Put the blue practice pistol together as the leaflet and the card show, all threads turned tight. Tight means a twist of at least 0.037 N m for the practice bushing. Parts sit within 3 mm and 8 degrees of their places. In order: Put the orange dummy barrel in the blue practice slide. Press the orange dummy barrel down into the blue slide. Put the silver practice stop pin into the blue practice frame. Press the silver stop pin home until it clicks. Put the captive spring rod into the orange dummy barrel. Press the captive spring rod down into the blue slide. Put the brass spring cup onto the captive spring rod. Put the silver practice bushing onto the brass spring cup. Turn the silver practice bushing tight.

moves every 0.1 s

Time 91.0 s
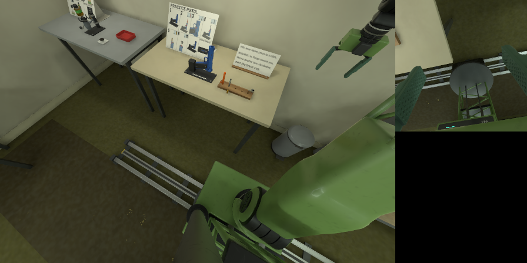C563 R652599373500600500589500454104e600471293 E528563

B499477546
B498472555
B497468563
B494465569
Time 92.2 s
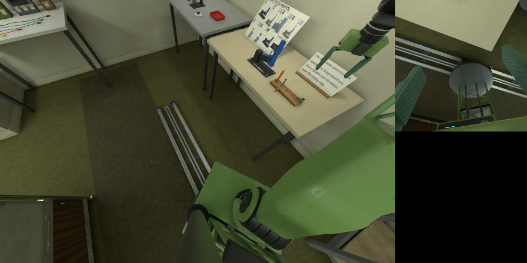C563 R652599373500600500589500454104e599471292 E528563

B488484541
B491489530
B495493518
hold
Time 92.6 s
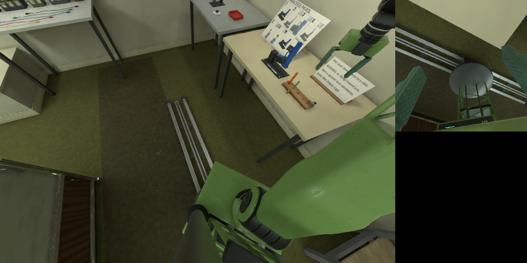C563 R652599373500600500589500454104e600471293 E528563

hold
hold
hold
hold
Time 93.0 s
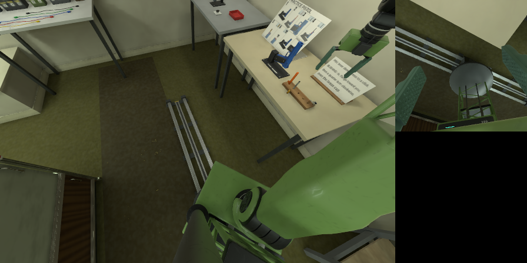C563 R652599373500600500589500454104e600471293 E528563

hold
E490492
E465472
E431444
E401420
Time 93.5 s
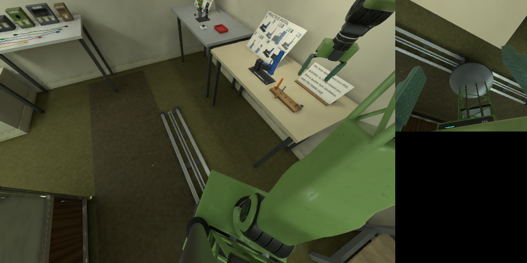C559 R640601383500600500592500462104e595472299 E523559

E383406
E384406
E403421
E437449
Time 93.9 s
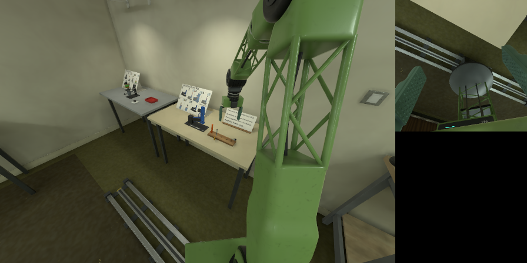C534 R543611425500600500599500514104e547482330 E492534

hold
hold
hold
hold
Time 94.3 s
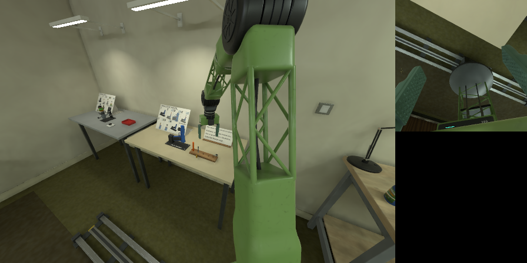C529 R520613427500600500597500525104e535485333 E486529

hold
hold
R497506508500501500460
R492512517500503500460
R487519529500508500460
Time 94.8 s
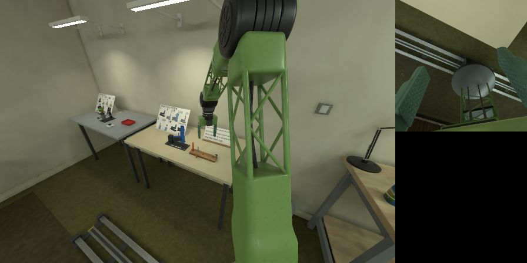C529 R519616431500600500597500523092e534487337 E486529

R483523537500512500460
R481527542500515500460
R480527544500516500462
R480526544501516500500
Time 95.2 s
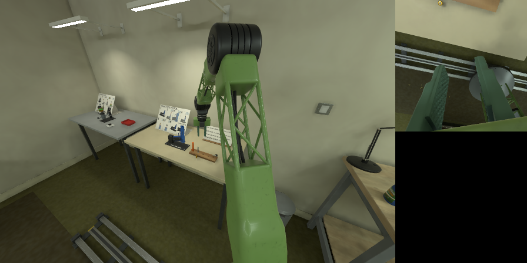C529 R510627449500600499600500502036e528497356 E486529

R479528545501516500500
R480529544501516500500
R481529543501516500500
R481530542501516501500
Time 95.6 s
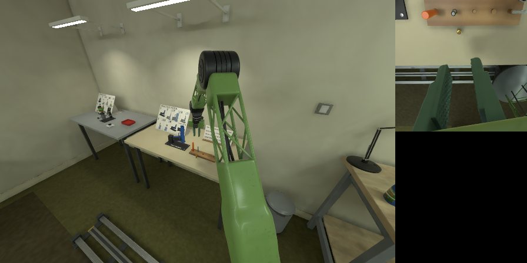C529 R501639468501600499597499477026e521512374 E486529

R481532541501516501500
R483535537500514500500
R486535531500512500500
R491530521501507500500
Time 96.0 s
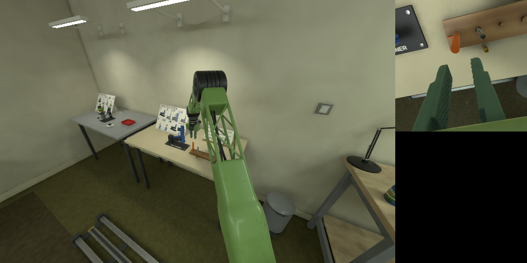C529 R493656485500600499590499456026e516528390 E486529

R496521510501503500500
R498510503
R500504501
hold
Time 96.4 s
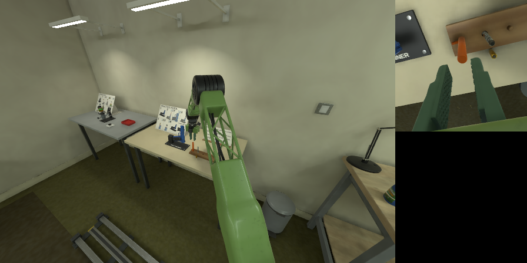C529 R492660487500600500589500454026e514532394 E486529

hold
R500506500
R500513499
R501516499
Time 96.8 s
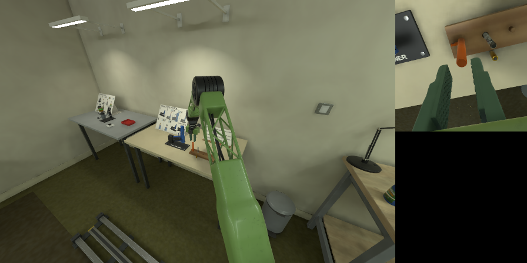C529 R492664486500600499589500454026e514533394 E486529

R501513500
R500512500
R500511500
R500506500
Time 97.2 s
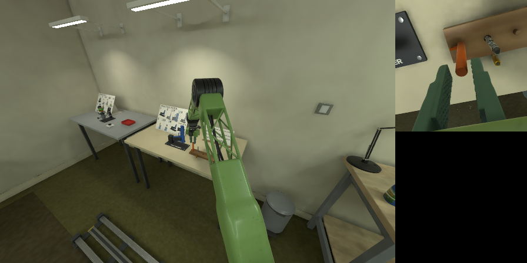C529 R493669486500600500589500454026e514536397 E486529

R500502500501501500500
hold
R500500499500500500500
R500500500500500500474
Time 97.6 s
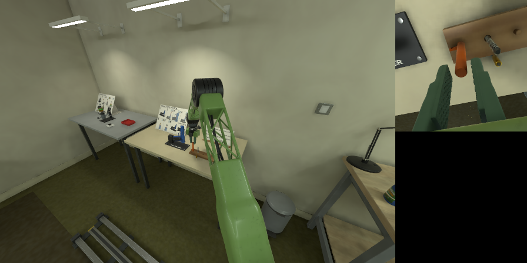C529 R492669486500600500589500454026e514536396 E486529

R500500500500500500500
hold
hold
hold
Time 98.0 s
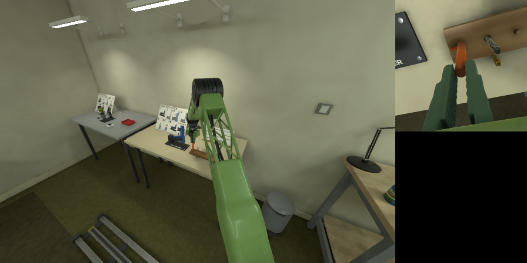C529 R492669486500600500589500454013e514536396 E486529

hold
R500499500
R500492500
R500483500
R500474500
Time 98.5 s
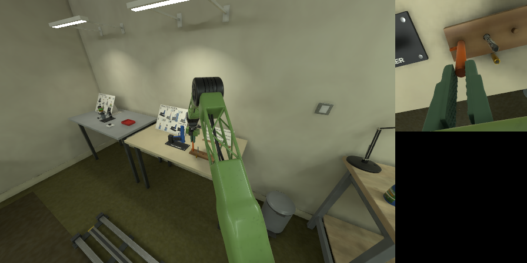C529 R492665486500600500589500454013e514534395 E486529

R500467501
R498457502
R496451503
R494449505
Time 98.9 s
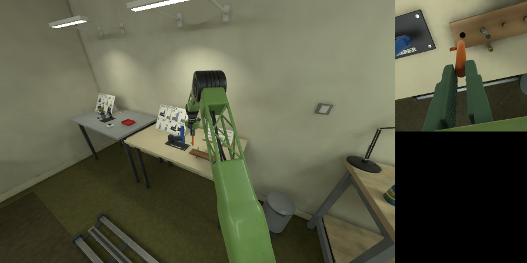C529 R492650487500600500589500454013e515527389 E486529

R492450508
R489450511
R487450512
R484453514
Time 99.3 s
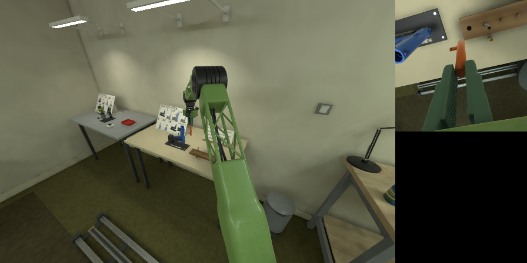C529 R487625491500600500589500454013e514523385 E486529

R481456517
R477460521
R474466525
R471481527
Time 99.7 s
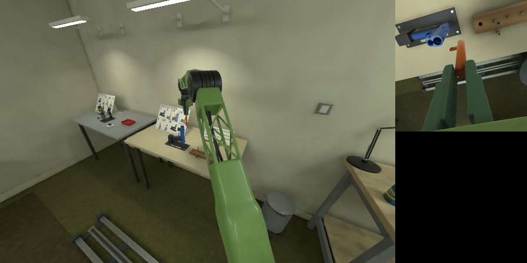C529 R477606500500600500589500454013e509529390 E486529

R472498525
R481512517
R493517508
R499511502
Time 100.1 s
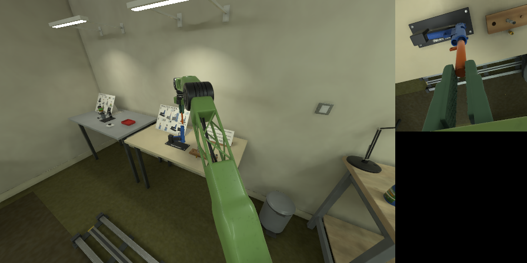C529 R469609507500600500589500454013e504540397 E486529

hold
hold
hold
R500506499
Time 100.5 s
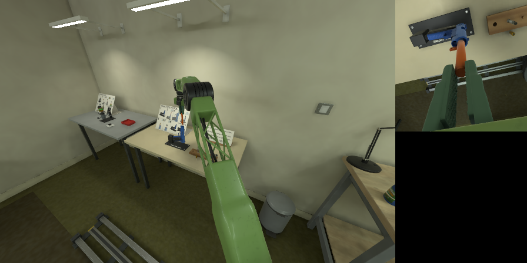C529 R469610507500600500589500454013e504540397 E486529

R501512498
R501514498
R500512499
R499512500
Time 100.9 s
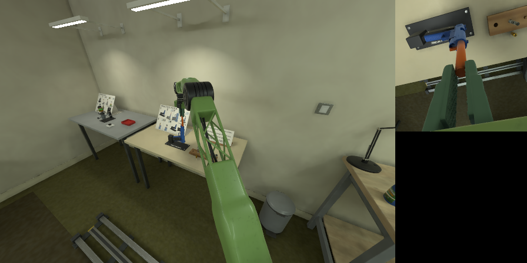C529 R469616507500600500589500454013e504540397 E486529

R500511500
R500507500
hold
hold
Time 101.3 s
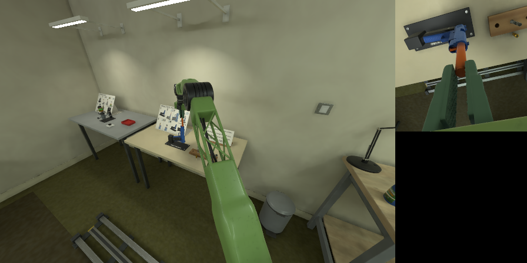C529 R469618507500600500589500454013e504540397 E486529

R500509500
R500520500
R500528501
R500530500
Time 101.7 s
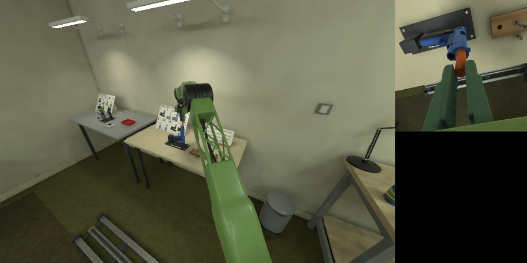C529 R469626507500600500589500454013e503542398 E486529

R500529500
R500526500
R500519500
R500512500
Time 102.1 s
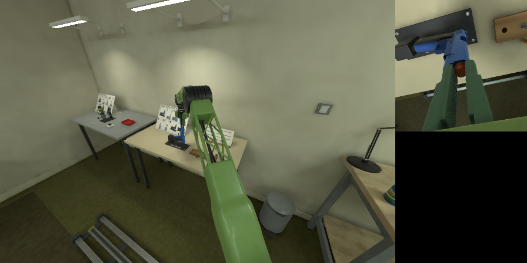C529 R469638507500600500589500454013e503544400 E486529

hold
hold
hold
R500502500500500500510
R500502500500500500507
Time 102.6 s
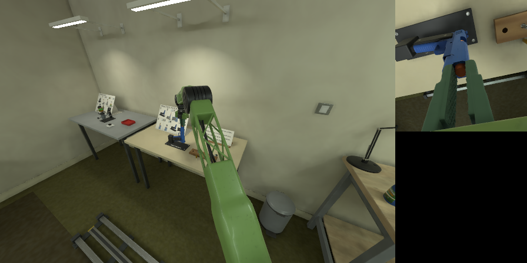C529 R469638507500600500589500454017e503545400 E486529

hold
R501503500
R501498500
R501490500
R509483494500504500500
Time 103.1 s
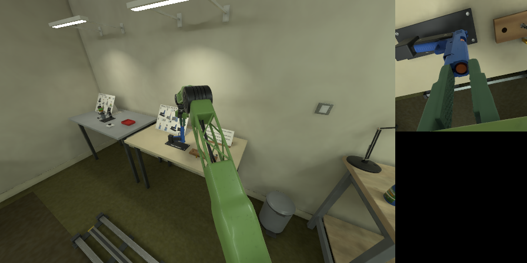C529 R469636507500600500589500454020e503544400 E486529

R522484485500511500500
R534493478500519500500
R540505474500525500500
R542514472500529500500
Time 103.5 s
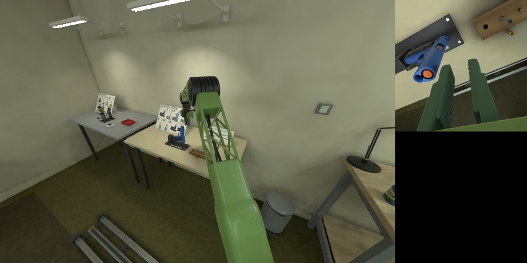C529 R483634498500600500573500432020e511532393 E486529

R542517472500530500500
R540519473500529500500
R539522474499528500500
R539524475499528500500
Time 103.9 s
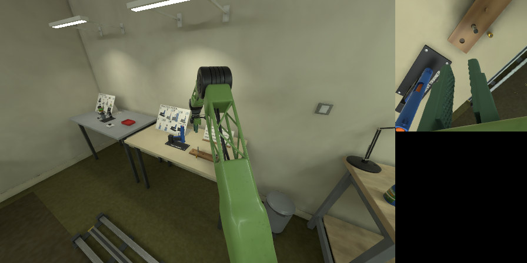C529 R501642486500600500536500407020e521523387 E486529

R539526475500529500500
R538527475500528500500
R537527475500528500500
R536530476499528500500
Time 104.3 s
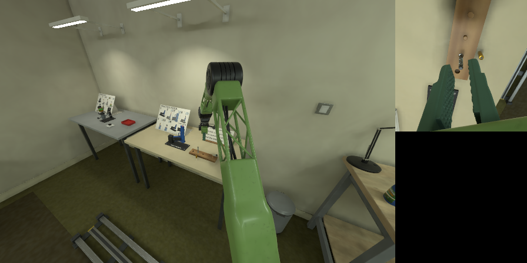C529 R518655476500600501493501400020e530520385 E486529

R535531477499528500500
R533533479500525499500
R528534481500520499500
R520531486500513500500
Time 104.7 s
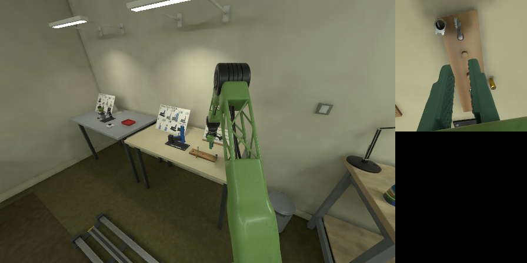C529 R532669466500600500456500410020e537521387 E486529

R512524492500506500500
R505514496500502500500
R502507499
hold
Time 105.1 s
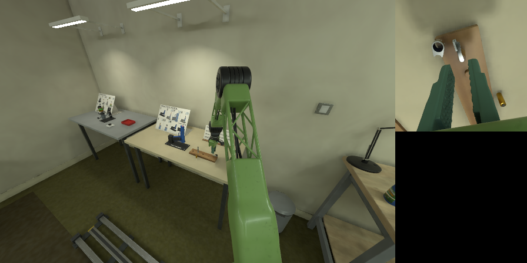C529 R536676464500600500451500413020e539524390 E486529

hold
R500507500500498500491
R500515499500497500500
R500516499
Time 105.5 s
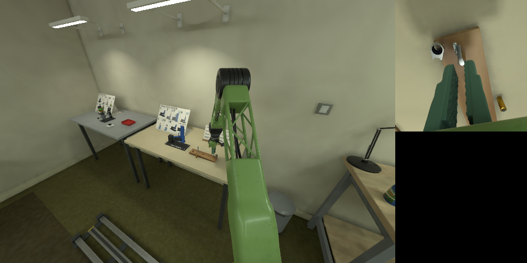C529 R536679464500600500453500412012e539526392 E486529

R500512500500498500500
R500511500
R500511500
hold
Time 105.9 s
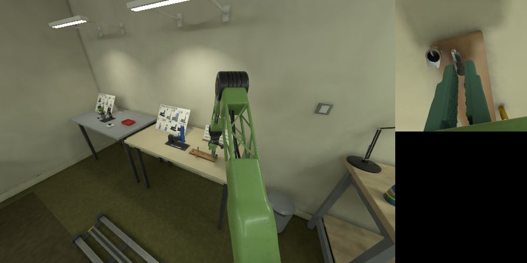C529 R536685464500600500455500411011e539529394 E486529

R500501500
hold
hold
R500501500500500500489
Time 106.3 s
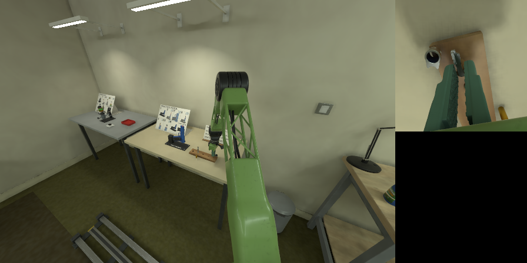C529 R536685464500600500455500411011e539529395 E486529

hold
hold
hold
R500499500
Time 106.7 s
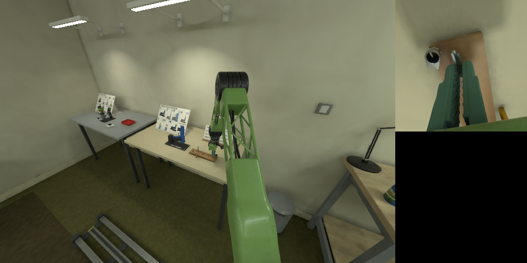C529 R536685464500600500455500411007e539529395 E486529

R500492500
R499484501501500500500
R496477502504501501500
R489474504508502502500
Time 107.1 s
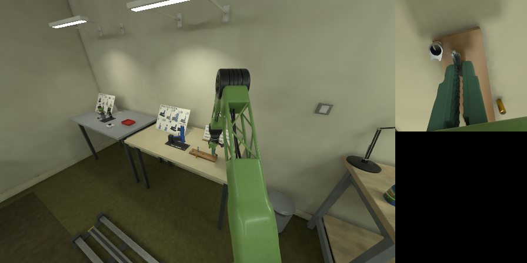C529 R535680464500600501454501411007e539525391 E486529

R474474508515506505500
R460478512522510507500
R453482515526512507500
R451485516527512506500
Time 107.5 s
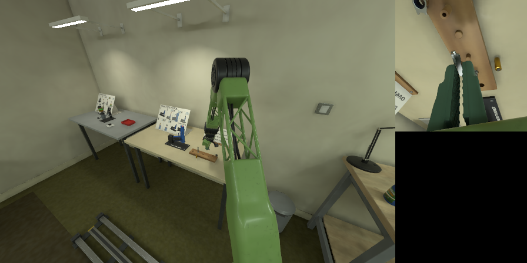C529 R520669469493594532442522422007e532516381 E486529

R450488516527507504500
R448490517527503502500
R447490518526505503500
R449492518526510504500
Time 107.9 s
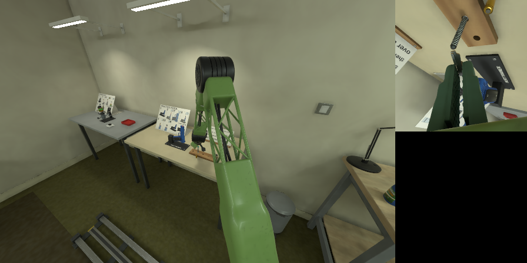C529 R498664476493574566433546441007e516516379 E486529

R453493518526514504500
R455492518526517503500
R458493519526518502500
R461494519526518501500
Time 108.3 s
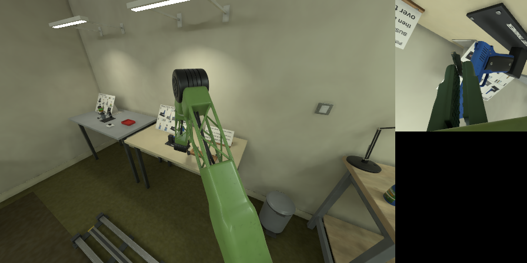C529 R478660484508544589421557479007e493528382 E486529

R465494520526519500500
R468494521526519499500
R474495525524519500500
R482496529522517501500
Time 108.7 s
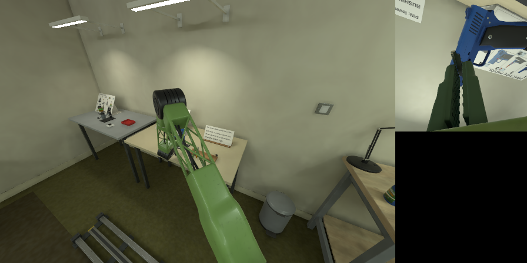C529 R466658492531514594420558517007e471548389 E486529

R492498526515512501500
R500500520508506501500
R503499511504502501500
hold
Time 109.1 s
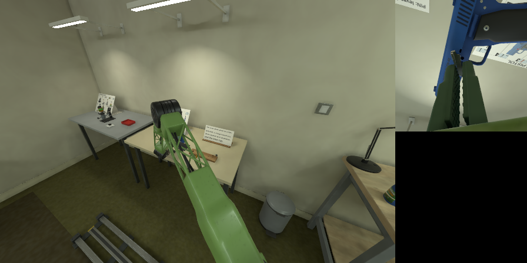C529 R463657502545497589423550540007e466560394 E486529

hold
hold
R501500503502499499500
R502499506504498498500
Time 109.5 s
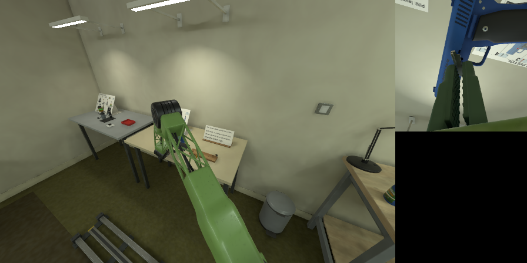C529 R463657503544496590423550540007e466561395 E486529

R503500506
R502500504
R502500504500499500500
R502500504
